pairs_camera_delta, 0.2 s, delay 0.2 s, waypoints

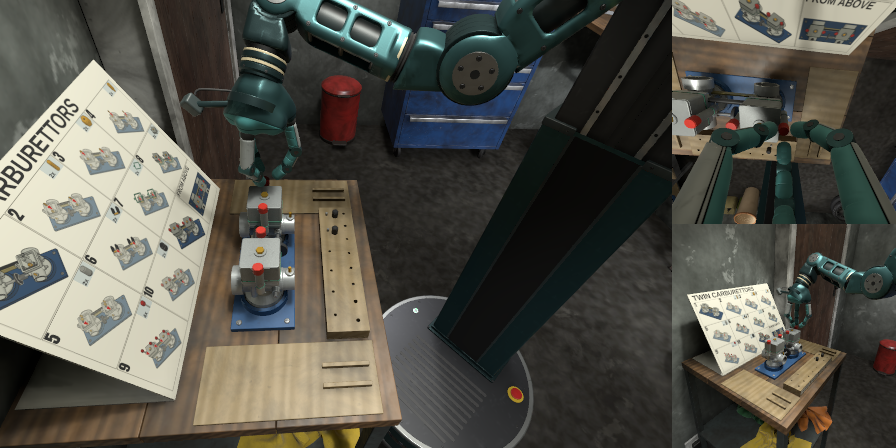R -115 -85 594, -8 69 72, 34 -66 67, 19, tips 0 -18 152, 15 9 152, -15 9 152. Base. Camera 520, 8 -69 -72

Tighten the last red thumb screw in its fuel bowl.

position x=-1 y=+2 z=+2 rotation rx=+2.3 ry=-21.2 rz=-22.1 grip=+1 thumb thumb_x=+0 thumb_y=+0 thumb_z=+0 index index_x=+1 index_y=+0 index_z=+0 middle middle_x=-1 middle_y=+0 middle_z=+0 | base forward=+0 left=+0 turn_left=+0.1
